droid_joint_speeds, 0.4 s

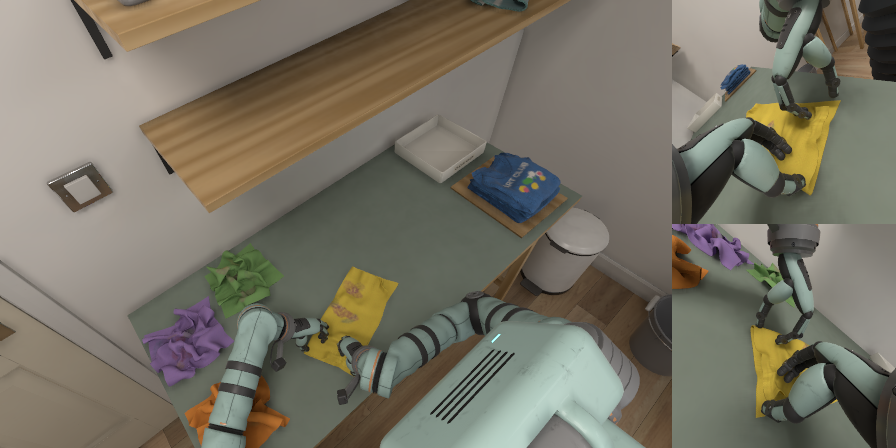R joints 44 25 -61 124 60 -141 146, 391 -38 808, 3 8 -100, 97 -26 1, 36, tips 12 15 105, 18 64 105, 3 64 105. L joints 58 24 -45 78 108 -90 -20, 480 -2 807, -11 1 -99, 11 99 0, 30, tips 13 -18 105, 18 -60 105, 4 -61 105. Torso joints 216. Base. Camera 131 127 1720, 52 -34 -78, -62 -78 -7

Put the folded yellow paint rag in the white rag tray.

[0.00, 0.05, -0.10, -0.07, -0.17, 0.23, -0.07, 0.55, 0.000, 0.000, 0.000, 0.000, 0.000, 0.000, 0.000, 0.000, 0.000, -0.03, -0.05, -0.01, -0.10, -0.06, 0.05, -0.10, 0.62, 0.000, 0.000, 0.000, 0.000, 0.000, 0.000, 0.000, 0.000, 0.000, 0.000, 0.000, 0.000, 0.000]
